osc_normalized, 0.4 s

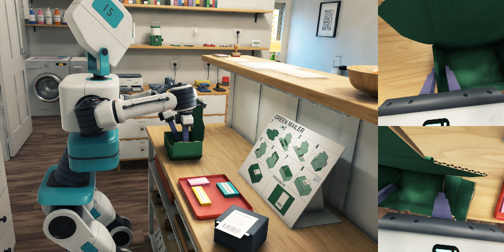R 436 61 866, 5 9 -99, -2 -100 -9, 0. L 436 266 839, 38 -1 -93, -2 -100 0, 29. Base. Camera 132 -1316 1400, 22 93 -29, 98 -22 3

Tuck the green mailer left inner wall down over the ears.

[0.000, 0.000, 0.000, 0.000, 0.000, 0.000, 1.00, 0.001, 0.058, -0.044, 0.007, -0.003, 0.001, 0.56, 0.000, 0.000, 0.000]
